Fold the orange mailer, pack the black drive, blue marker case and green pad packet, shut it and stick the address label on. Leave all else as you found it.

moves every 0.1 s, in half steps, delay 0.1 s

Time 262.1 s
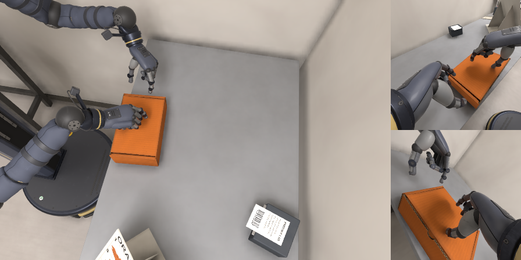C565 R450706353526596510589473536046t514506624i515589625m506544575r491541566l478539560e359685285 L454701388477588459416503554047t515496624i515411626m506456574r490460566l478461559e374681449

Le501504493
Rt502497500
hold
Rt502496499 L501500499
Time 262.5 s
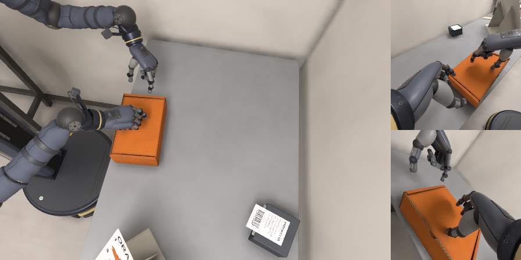C565 R450707353525596510589473536046t514506625i515589625m506544575r491541566l478539560e360685285 L454701388477588459416503554047t515496624i515411626m506456574r490460566l478461559e374681448

Rt502496499
Rt503496500
Rt503496500
L500500500
hold
L500498503
Rt503495500
L500500500
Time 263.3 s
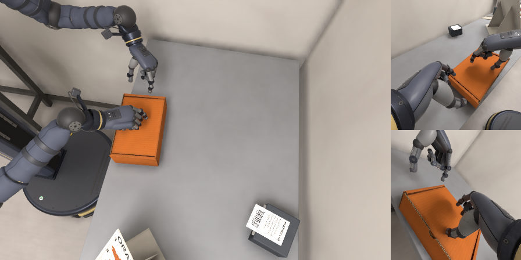C565 R450707353525596510589473536046t514505624i515589625m506544575r491541566l478539560e360685285 L454700388477588459416503554047t515496624i515411626m506456574r490460566l478461559e374681449

hold
R499492499504496496500t501507500i500492500
R497466497512490487500t501511500i501488500
R501456490515488481500t499511500i500489500
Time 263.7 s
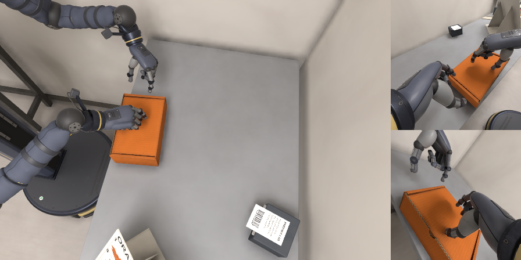C565 R450704353529595514587468538038t516510624i515582625m506544575r491541566l478539560e359684282 L454700388477588459416503554047t515496624i515411626m506456574r490460566l478461559e374681449

R505474480513492480500t499510500i500488500
R510494466512500478500t500509500i500495500
R518502451513504474500t500507500i500494500
R526502437514508470500t501505499i501491499m500500499l500500499
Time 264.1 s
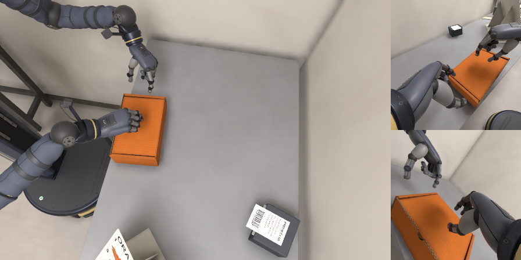C565 R453700346544587524579450535022t515522625i515573626m507544575r491541566l478539560e352683275 L454700388477588459416503554047t515496624i515411626m506456574r490460566l478461559e374681449

R530502429514512470500t500501500i500498500l501500500
R531502425512516470500t500507499i501493499l501500499
R534502422510518471500t499500500i500503500l501500500
R535500421509522476500t500499500m500500501
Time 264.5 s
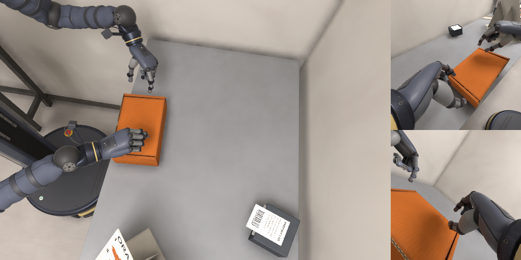C565 R461700330564572526569431522013t515526624i516566625m507544574r491541566l479539559e343685275 L454700388477588459416503554047t515496624i515411626m506456574r490460566l478461559e374681449

R537498419506526479500
R535498421503528479500
R537498422501530482500
R537498425498532482500
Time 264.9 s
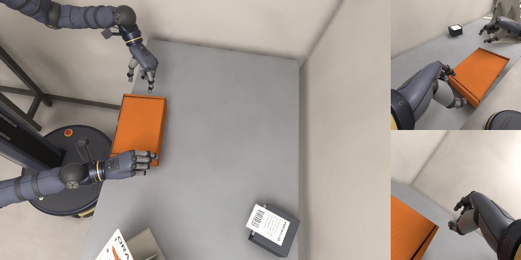C565 R469699312578561514560421506018t515524624i516570625m507544575r491541566l479539559e339689288 L454700388477588459416503554047t515496624i515411626m506456574r490460566l478461559e374681449

R537496425497532483500
R537500425495532485500
R538502424495530482500
R529506442497524486500e542494549
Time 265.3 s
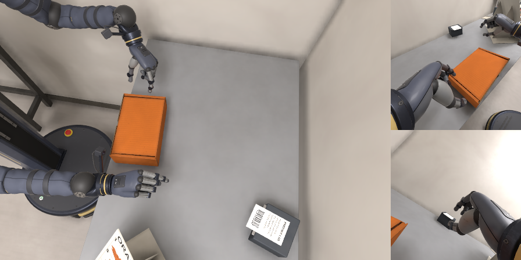C565 R478699295586550493550413496018t515524624i516570625m507544575r491541566l479539559e346690305 L454700388477588459416503554047t515496624i515411626m506456574r490460566l478461559e374681449

R515502473498512493500
hold
hold
hold
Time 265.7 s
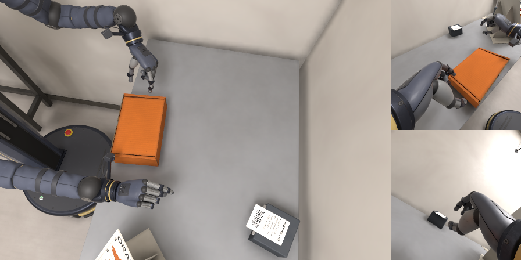C565 R480699291588547489547412494018t515524624i516570625m507544575r491541566l479539559e349689307 L454700388477588459416503554047t515496624i515411626m506456574r490460566l478461559e374681449

R500500500
hold
R499500499
hold
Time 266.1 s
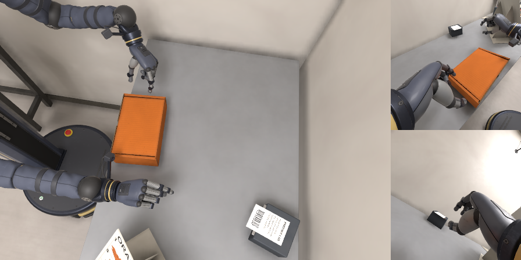C565 R480699291587547489547412494018t515524624i516570625m507544575r491541566l479539559e348689307 L454700388477588459416503554047t515496624i515411626m506456574r490460566l478461559e374681449

hold
hold
B503500500
B514500500
B528500501
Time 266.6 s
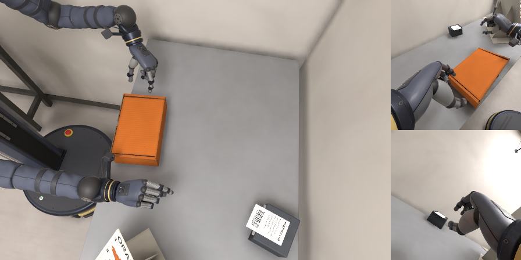C565 R480698291588547488546412494018t515524624i516570625m507544575r491541566l479539559e351689306 L454700388477588459416503554047t515496624i515411626m506456574r490460566l478461559e377681448

B542500501
B552500501
B557500501
B558500501
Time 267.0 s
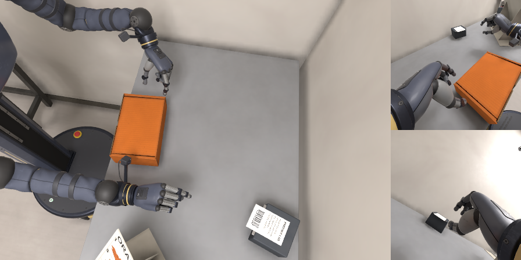C565 R500699287587547488547412494018t515524624i516570625m507544575r491541566l479539559e371689302 L474700384477588459416503554047t515496624i515411626m506456574r490460566l478461559e397681444

B556500501
B549500501
B539500501
R496496502 B526500500
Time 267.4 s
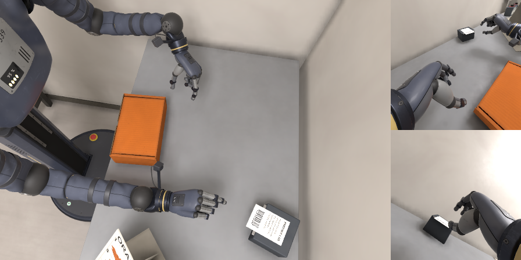C565 R523699283587547489547412494018t515524624i516570625m507544575r491541566l479539559e392689298 L497701380476588459416502554047t515496624i515411626m506456574r490460566l478461559e418681440

hold
hold
hold
hold
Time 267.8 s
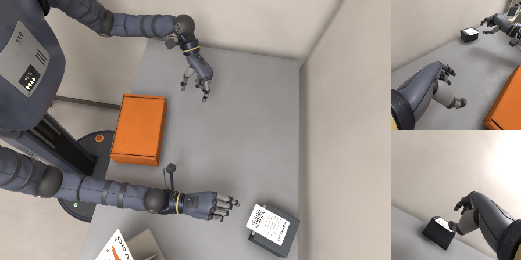C565 R526698283588547489547412494018t515524624i516570625m507544575r491541566l479539559e395689298 L500700379477588459416503554047t515496624i515411626m506456574r490460566l478461559e421681440

hold
hold
hold
hold
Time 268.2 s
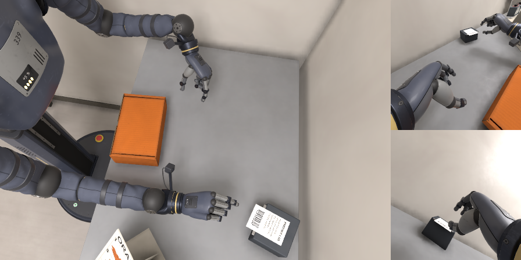C565 R527699282587547489547412494018t515524624i516570625m507544575r491541566l479539559e395689298 L501701379476588459416503554047t515496624i515411626m506456574r490460566l478461559e421681440

hold
hold
R508528497
R515554492e525496485
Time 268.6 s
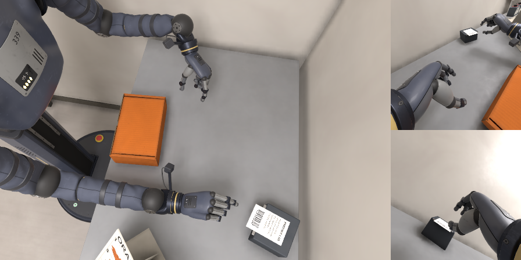C565 R526699282588547489547412494018t515524624i516570625m507544575r491541566l479539559e396689298 L500700379477588459416503554047t515496624i515411626m506456574r490460566l478461559e421681440

R521558489e533494473
R525552485e538492470
R533540479500502500500e547488473
R542526476e554484477
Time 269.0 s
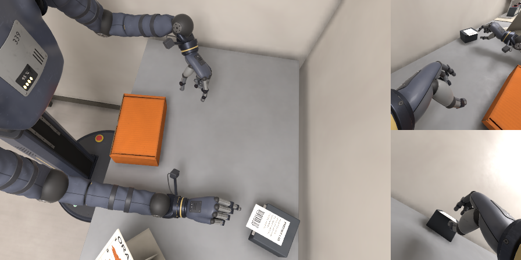C565 R531711280588547488546412494018t515524624i516570625m507544575r491541566l479539559e405687292 L500700379477588459416503554047t515496624i515411626m506456574r490460566l478461559e421681440

R542512476
R536504479
R535500480
R530500482
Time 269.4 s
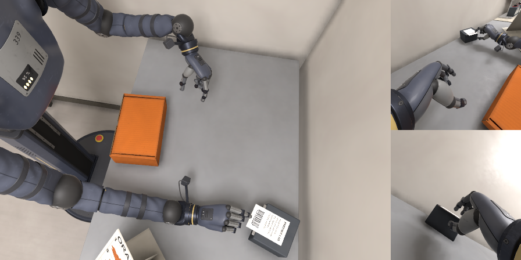C565 R540714275588547488546412494018t515524624i516570625m507544575r491541566l479539559e415683288 L500700379477588459416503554047t515496624i515411626m506456574r490460566l478461559e421681440

R519498488
hold
hold
hold
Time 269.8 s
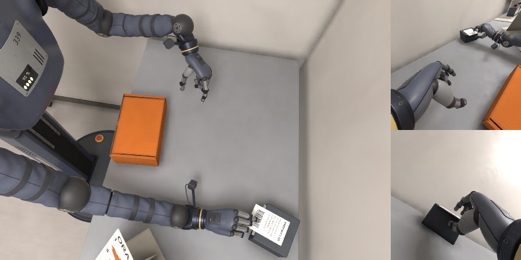C565 R544714273588547488546412494018t515524624i516570625m507544575r491541566l479539559e419682287 L500700379477588459416503554047t515496624i515411626m506456574r490460566l478461559e421681440

Rt500504500i500497500
hold
Rt500504500i500496500
Rt500504500i500496500
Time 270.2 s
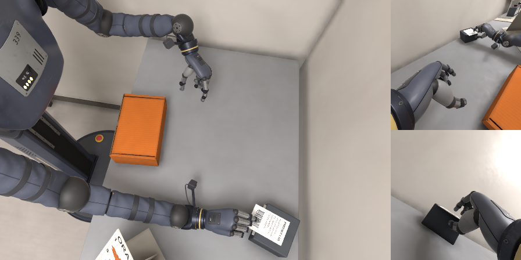C565 R544714273588547488546412494014t515527624i516568625m507544575r491541566l479539559e418682287 L500700379477588459416503554047t515496624i515411626m506456574r490460566l478461559e421681440

hold
Rt500503500i500496500
Rt500503500i500496500
Rt500503500i500496500
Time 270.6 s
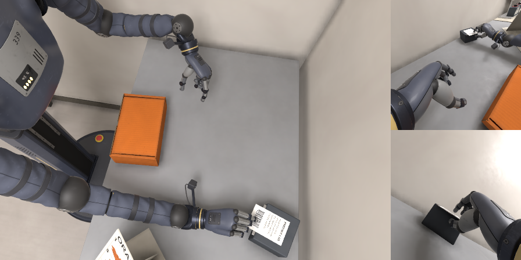C565 R544714273588547488546412494008t515531624i516563625m507544575r491541566l479539559e418682287 L500700379477588459416503554047t515496624i515411626m506456574r490460566l478461559e421681440

Rt499503500i500496500
Rt499503500i500496500
Rt499503500i500496500
Rt500504500i500495500
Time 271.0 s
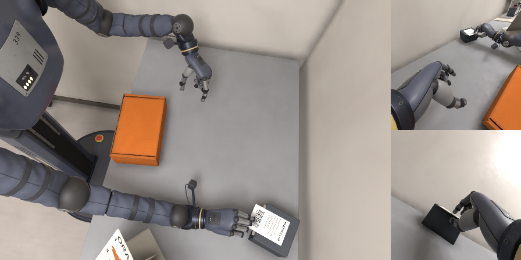C565 R544714273588547488546412494002t515534624i516559625m507544575r491541566l479539559e418682287 L500700379477588459416503554047t515496624i515411626m506456574r490460566l478461559e421681440

Rt500504500i500495500
Rt500504500i500499500
Rt500504500
Rt500504500i500501499
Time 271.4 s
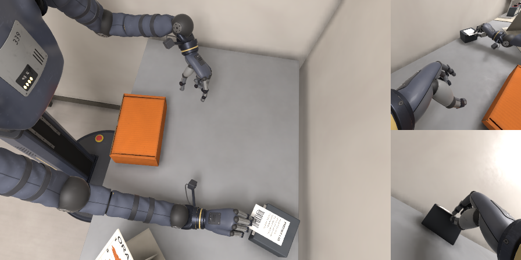C565 R544713273588547488546412494000t515539624i516556626m507544575r491541566l479539559e418682287 L500700379477588459416503554047t515496624i515411626m506456574r490460566l478461559e421681440

Ri500498499
Rt501504498i501493498m500500499
Rt501508496i502487496m500500497r499500497l500500498
Rt502512495i503484495
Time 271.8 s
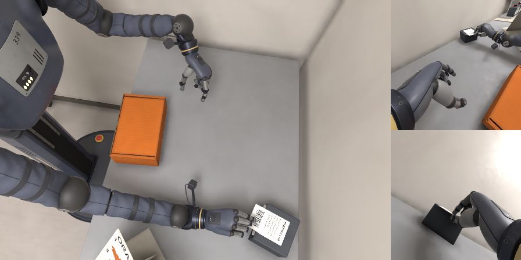C565 R544713273588547488546412494000t515541624i516556625m507544574r491541566l479539559e419682287 L500700379477588459416503554047t515496624i515411626m506456574r490460566l478461559e421681440

Ri502486495m500500497r500500497l500500497
Ri502487495m500500497r500500497
Rm500500497l501501498
Rm500500497r500500497l501501498
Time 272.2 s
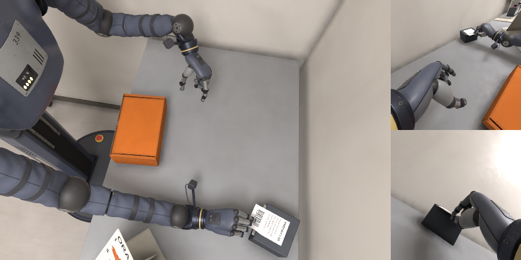C565 R544713273588547488546412494000t515542623i516554625m507544570r490540562l479539556e419682287 L500700379477588459416503554047t515496624i515411626m506456574r490460566l478461559e421681440

Rm500500497l500501498
R496500502m500500497r500501497l500500498
R488490508m500500497l500500498
R475476515
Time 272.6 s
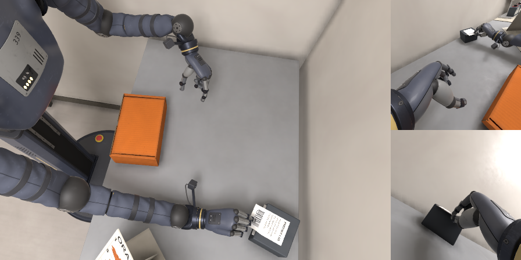C565 R544713273588547488546412494000t515542623i516554625m507544566r490541559l479540553e417682288 L501700379477588459416503554047t515496624i515411626m506456574r490460566l478461559e421681440

R463468520m500500497r500501498l500501498
R463460520t502507497i502489496m500501498
R471462517t501503499i501494498m500501498
R478464515t501502499i501496498m500501500r499501500
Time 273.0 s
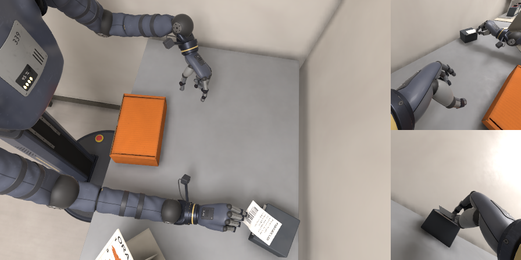C565 R536706277587547488547412494000t515542623i517553625m507545563r490542556l478541551e406687291 L500700379477588459416503554047t515496624i515411626m506456574r490460566l478461559e421681440

R481462512t501503499m500500501l500500501
R479458511r500500501
R479456511m500499501
R482456511
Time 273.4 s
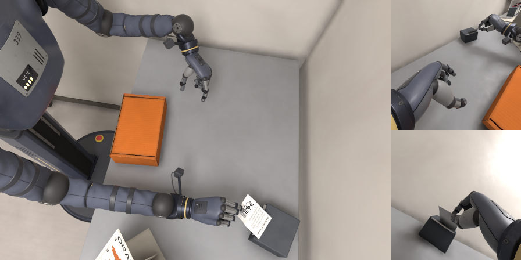C565 R532698279587547488547412494000t515542623i517553625m507545564r490542557l478541552e400689294 L500700379477588459416503554047t515496624i515411626m506456574r490460566l478461559e421681440

R485458510
R486462509
R492476506
R496490502
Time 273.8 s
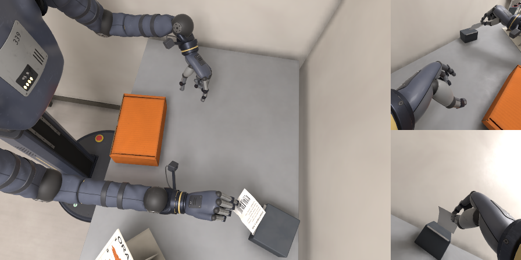C565 R529689281587547488547412494000t515542623i517553625m507544564r490542557l478541552e396689296 L500700379477588459416503554047t515496624i515411626m506456574r490460566l478461559e421681440

hold
hold
B499500500
B492500500
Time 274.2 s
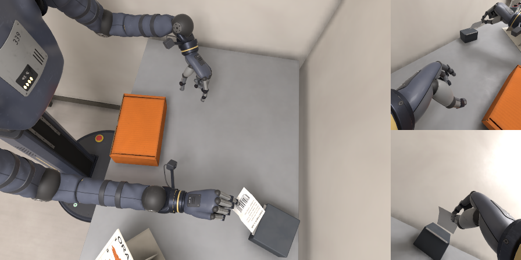C565 R528689281587547488547412494000t515542623i517553625m507544564r490542557l478541552e396689295 L500700379477588459416503554047t515496624i515411626m506456574r490460566l478461559e421681440

B479500500
B465500500
B453500499
B445500499
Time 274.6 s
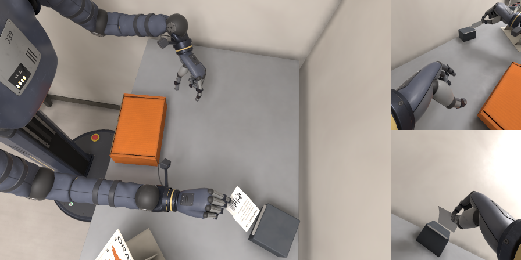C565 R519689283587547488547412494000t515542623i517553625m507544564r490542557l478541552e383689298 L490701381476588459416502554047t515496624i515411626m506456574r490460566l478461559e407681442

B441500499
B442500500
B447500500
B457500500
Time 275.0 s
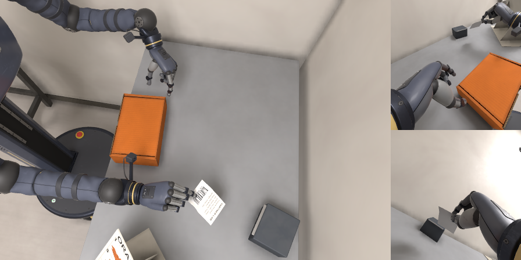C565 R493688288588547488546412494000t515542623i517553625m507544564r490542557l478541552e358689303 L465700386477588459416503554047t515496624i515411626m506456574r490460566l478461559e383681447

B469500500
B484500500
hold
hold
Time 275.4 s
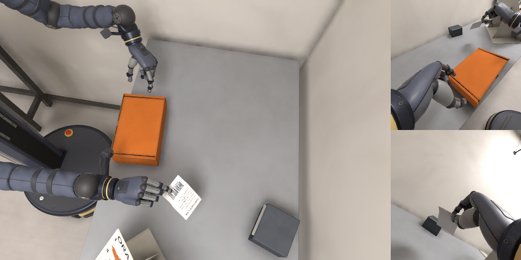C565 R481688290588546488546411494000t515542623i517553625m507544564r490542557l478541552e350689304 L453700388477588459416503554047t515496624i515411626m506456574r490460566l478461559e374681448

hold
Rt502503499m500500501
hold
hold
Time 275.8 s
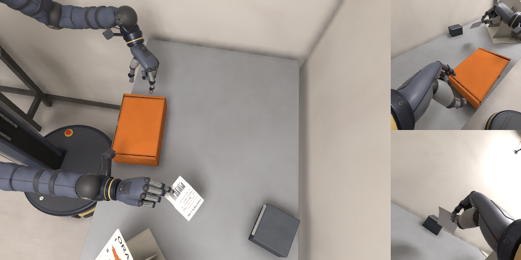C565 R482689290588547488546412494000t515542623i517553625m507544565r490542557l478541552e350689304 L454700388477588459416503554047t515496624i515411626m506456574r490460566l478461559e375681448

hold
hold
hold
R495498506500498500500
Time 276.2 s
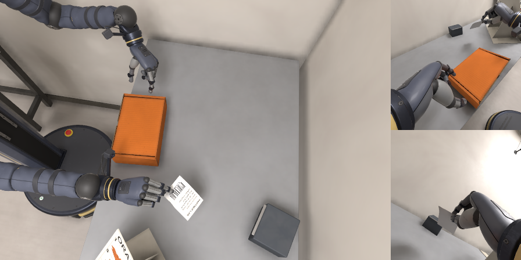C565 R482689290587547488546412494000t516542623i517553625m507544565r490542557l478541552e350689304 L454700388477588459416503554047t515496624i515411626m506456574r490460566l478461559e375681448

R476496535500490500500
R456496565500480500500
R448496580500474500500
R447498581500472503500t502505499i501494499m500500499
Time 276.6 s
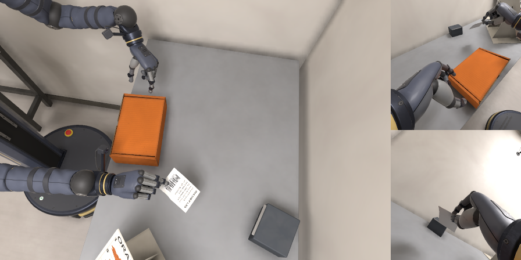C565 R476688300588547497547412498000t516542623i517553625m507544565r490542557l478541552e341690300 L454700388477588459416503554047t515496624i515411626m506456574r490460566l478461559e375681448

R447498581500474503500t502506498i501493498
R447494581500474500500t502508498i501491497m500501498r500501499l500501499
R448492583500472500500t502509497i501490496
R449490581500472500500t502511496i501489495
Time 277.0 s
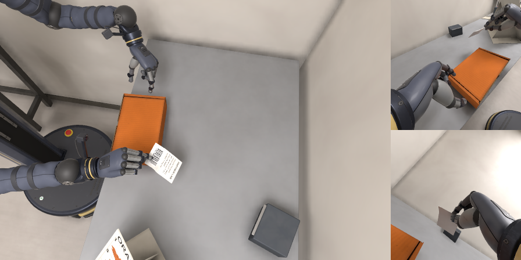C565 R464687318587548514547412508000t516542624i517553625m507545564r490543557l478542552e332690293 L454700388477588459416503554047t515496624i515411626m506456574r490460566l478461559e375681448

R448492580501474501500i502489495
R448498580501474501500t502512495i502488495m500500499
R452508578499474501500r499500499
R459516571499476501500
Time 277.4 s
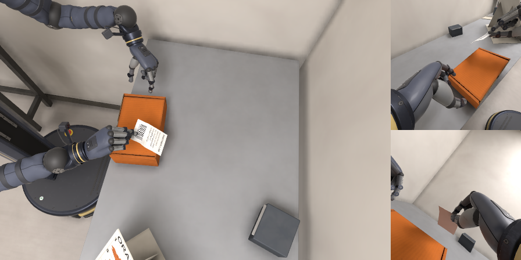C565 R452686337582549530546413517000t516542623i517553625m507545563r490543556l478542551e328688287 L454700388477588459416503554047t515496624i515411626m506456574r490460566l478461559e375681448

R475512542500486503500
hold
R499502501t502509497i502490496
R500502500500498500500t502505499i501494498
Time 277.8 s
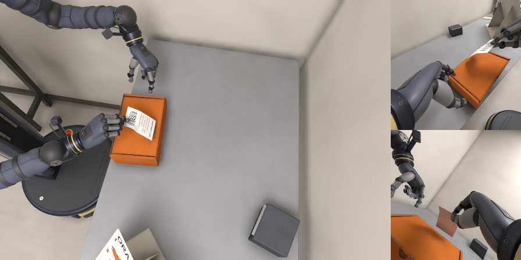C565 R447688344579550537545413521000t516542623i517553625m507545563r489543556l478542551e328688286 L454700388477588459416503554047t515496624i515411626m506456574r490460566l478461559e375681448

Rt502503499i501495498m500500501r500500501
R501498499l501499501
R501500499t502506498i501493498m500499502 L501498496500502497500
R500510500t502511496i502489496 L503494473500512492500
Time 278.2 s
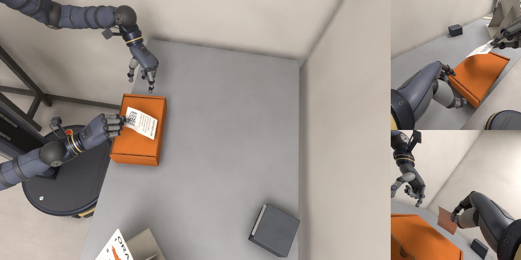C565 R447688344578550537545413521000t516541624i517553625m507545563r490543557l478541552e328688285 L454700388477588459416503554047t515496624i515411626m506456574r490460566l478461559e375681448

R499522501t502513495i502487495m499500500 L507490449498524485500
R499528501r500500499l500500499 L510490439499530480500
R497528500m500501499l500501499 L509494440498532479500
R493526502 L508496442498532479500
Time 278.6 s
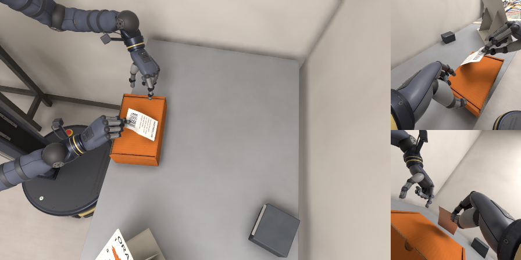C565 R447693345578550537545413521000t516542623i517552625m506545564r490542557l478541551e328688286 L456699377480590462428513568047t515496624i515411626m506456574r490460566l478461559e382681444

R490526502m500500499 L506498443498530479500
R486528501 L508496442498530479500
R483528501 L509496437498530479500
R485530502 L510494436498530479500
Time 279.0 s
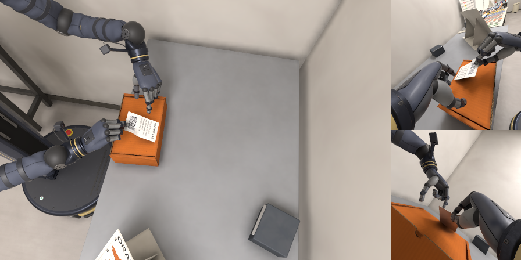C565 R445699345578550537545413521000t516542623i517552625m506545563r490542556l478542551e326688286 L458698365486593465449524583047t515496624i515411626m506456574r490460566l478461559e389680438

R487530502 L509492435498530479500
R489532500 L510490436498530479500
R492530500 L510488436498530479500
R494518500 L508486439498530479500
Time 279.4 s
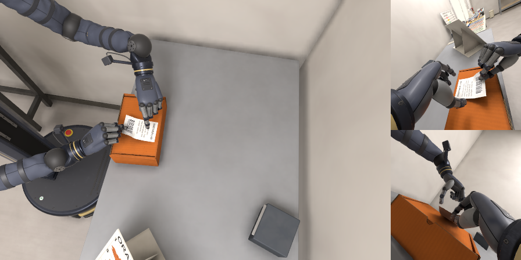C565 R442706345578550537545413521000t516542623i517552625m506545563r490542556l478542551e324688287 L461697350493594467473531591047t515496624i515411626m506456574r490460566l478461559e398678429

L506486446496530480500
L504492463497526483500
L502500480498520487500
L500516492500510492500
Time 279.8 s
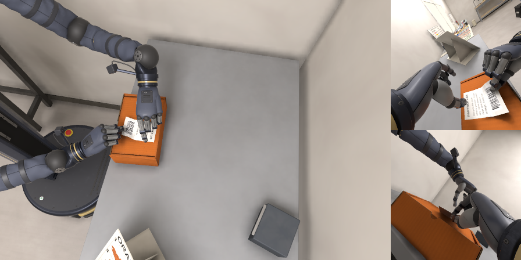C565 R441707345578550537545413521000t516542623i517552625m506545563r490542556l478542551e324688287 L463695340499594466497534594047t515496624i515411626m506456574r490460566l478461559e404676423

L499532499500502497500
L499538501
L501538501
L501536501
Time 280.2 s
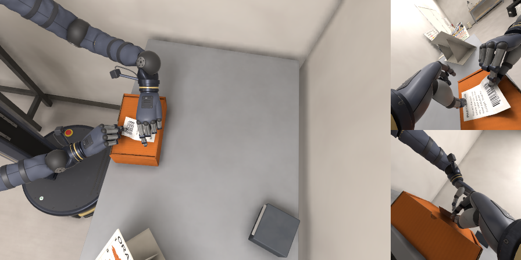C565 R441707345578550537545413521000t516542623i517552625m506545563r490542556l478542551e324688287 L463701340500594466501534594047t515496624i515411626m506456574r490460566l478461559e402677423

L499530501
L494508500e491506495
L489492500
L483488501
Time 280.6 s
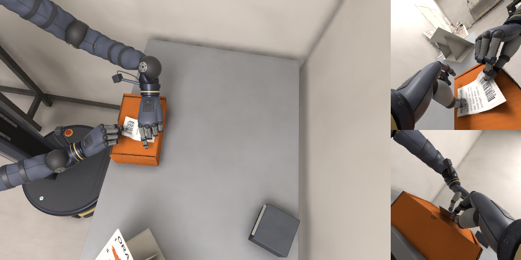C565 R441707345578550537545413521000t516542623i517552625m506545563r490542556l478542551e324688287 L462705340500594466500534594047t515495624i515411626m506456574r490460566l478461559e401678422

L479490502
L476498502
L477508504
L485518502
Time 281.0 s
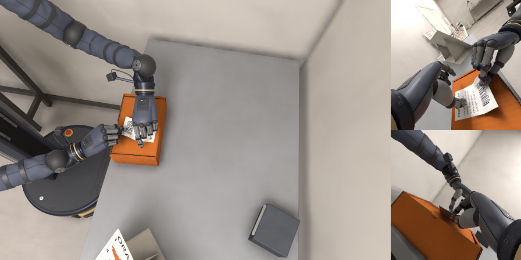C565 R441707345578550537545413521000t516542623i517552625m506545563r490542556l478542551e324688287 L458704340500594466500534594047t515496624i515411626m506456574r490460566l478461559e397680424

L492524500
Rt502513495i503485494 L496518502
hold
Rt503517494i503482492r500501500
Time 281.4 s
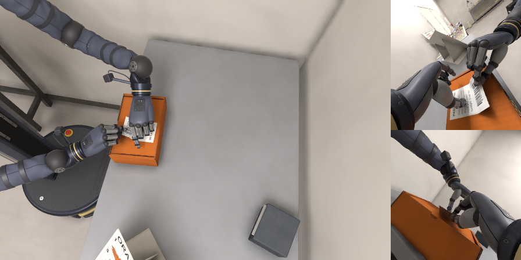C565 R441707345578550537545413522000t516542623i518552625m506545563r490542556l478542551e324688287 L456705341501594466500534594045t514494624i515411626m506456574r490460566l478461559e396680425

Rt502520491i501480489
Rt502516493i501483491 L499516499t501503501
R503500500t502505498i502493497r500499500
R504498501t501499500i501501500
